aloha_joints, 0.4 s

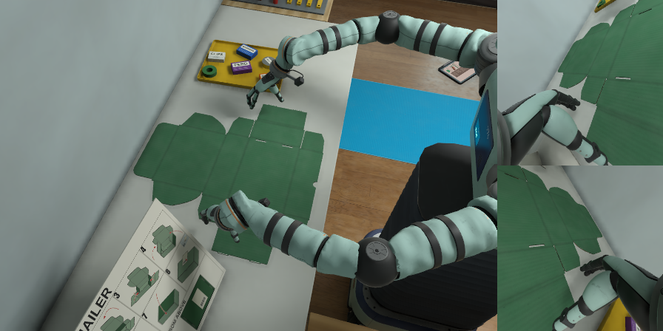R joints 83 44 -71 61 97 -62 28, 681 -177 857, -11 -5 -99, 90 41 -12, 81, tips 13 -10 103, 18 89 104, 3 90 105. L joints 79 55 -68 56 109 -61 7, 680 300 860, -11 5 -99, -89 43 12, 81, tips 13 10 103, 18 -89 104, 3 -90 105. Torso joints 202. Base. Camera 485 774 1812, 15 -58 -80, -96 -27 1
[1.371, 0.952, -1.190, 0.982, 1.904, -1.072, 0.114, 1.00, 0.013, 0.010, 0.103, 0.018, -0.089, 0.104, 0.003, -0.090, 0.105, 1.442, 0.774, -1.231, 1.063, 1.688, -1.089, 0.483, 1.00, 0.013, -0.010, 0.103, 0.018, 0.089, 0.104, 0.003, 0.090, 0.105, 0.202, 0.000, 0.000, 0.000]

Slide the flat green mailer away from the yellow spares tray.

[1.327, 0.928, -1.195, 0.979, 1.860, -1.013, 0.113, 1.00, 0.013, 0.010, 0.103, 0.018, -0.089, 0.104, 0.003, -0.089, 0.105, 1.396, 0.758, -1.234, 1.052, 1.646, -1.036, 0.465, 1.00, 0.013, -0.010, 0.103, 0.018, 0.089, 0.104, 0.003, 0.090, 0.105, 0.202, 0.000, 0.000, 0.000]
